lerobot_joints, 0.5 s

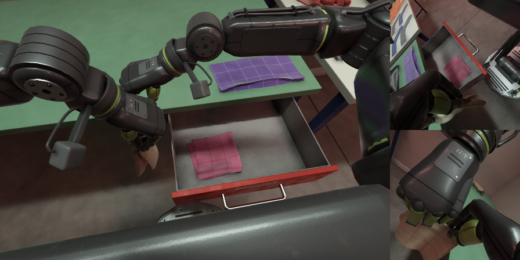R joints 90 31 -92 112 101 -35 -16, 376 76 929, 2 28 -96, -1 96 28, 0, tips 15 36 125, 21 52 126, 3 50 126, -12 47 122, -28 49 110. L joints 88 40 -77 136 92 -78 6, 281 72 925, 6 27 -96, -1 96 27, 0, tips 13 -37 126, 23 -50 126, 3 -52 127, -12 -47 121, -28 -48 109. Torso joints 341. Base. Head -10 60. Camera 88 -11 1293, 49 -8 -87, -17 -99 0
{"right_j1.pos": 90.1, "right_j2.pos": 31.0, "right_j3.pos": -92.3, "right_j4.pos": 112.2, "right_j5.pos": 100.6, "right_j6.pos": -35.2, "right_j7.pos": -15.7, "right_grip.pos": 0, "right_thumb_x.pos": 15.0, "right_thumb_y.pos": 35.9, "right_thumb_z.pos": 125.5, "right_index_x.pos": 20.6, "right_index_y.pos": 51.8, "right_index_z.pos": 126.0, "right_middle_x.pos": 2.7, "right_middle_y.pos": 50.0, "right_middle_z.pos": 126.4, "right_ring_x.pos": -12.3, "right_ring_y.pos": 47.0, "right_ring_z.pos": 121.7, "right_little_x.pos": -27.8, "right_little_y.pos": 48.9, "right_little_z.pos": 109.7, "left_j1.pos": 87.7, "left_j2.pos": 40.3, "left_j3.pos": -77.1, "left_j4.pos": 136.2, "left_j5.pos": 91.7, "left_j6.pos": -78.1, "left_j7.pos": 5.6, "left_grip.pos": 0, "left_thumb_x.pos": 12.8, "left_thumb_y.pos": -37.0, "left_thumb_z.pos": 125.7, "left_index_x.pos": 23.3, "left_index_y.pos": -49.9, "left_index_z.pos": 125.6, "left_middle_x.pos": 3.4, "left_middle_y.pos": -51.8, "left_middle_z.pos": 126.6, "left_ring_x.pos": -12.4, "left_ring_y.pos": -46.8, "left_ring_z.pos": 121.4, "left_little_x.pos": -28.0, "left_little_y.pos": -48.5, "left_little_z.pos": 109.3, "t1.pos": 341.3, "forward.pos": 0.0, "left.pos": 0.0, "turn_left.pos": 0.0, "pan.pos": -9.6, "tilt.pos": 60.0}

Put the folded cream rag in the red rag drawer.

{"right_j1.pos": 85.8, "right_j2.pos": 36.3, "right_j3.pos": -94.5, "right_j4.pos": 114.3, "right_j5.pos": 101.3, "right_j6.pos": -31.5, "right_j7.pos": -22.9, "right_grip.pos": 0, "right_thumb_x.pos": 17.3, "right_thumb_y.pos": 59.4, "right_thumb_z.pos": 116.8, "right_index_x.pos": 19.7, "right_index_y.pos": 40.0, "right_index_z.pos": 121.1, "right_middle_x.pos": 4.1, "right_middle_y.pos": 42.9, "right_middle_z.pos": 123.1, "right_ring_x.pos": -12.2, "right_ring_y.pos": 46.6, "right_ring_z.pos": 121.5, "right_little_x.pos": -27.8, "right_little_y.pos": 49.8, "right_little_z.pos": 109.6, "left_j1.pos": 85.4, "left_j2.pos": 33.2, "left_j3.pos": -82.4, "left_j4.pos": 134.5, "left_j5.pos": 83.9, "left_j6.pos": -78.1, "left_j7.pos": 10.4, "left_grip.pos": 0, "left_thumb_x.pos": 16.5, "left_thumb_y.pos": -60.3, "left_thumb_z.pos": 117.7, "left_index_x.pos": 20.2, "left_index_y.pos": -38.4, "left_index_z.pos": 120.9, "left_middle_x.pos": 4.7, "left_middle_y.pos": -44.7, "left_middle_z.pos": 123.2, "left_ring_x.pos": -12.6, "left_ring_y.pos": -47.3, "left_ring_z.pos": 121.2, "left_little_x.pos": -27.9, "left_little_y.pos": -48.5, "left_little_z.pos": 109.3, "t1.pos": 340.3, "forward.pos": 0.2, "left.pos": 0.0, "turn_left.pos": 0.0, "pan.pos": -9.6, "tilt.pos": 60.0}
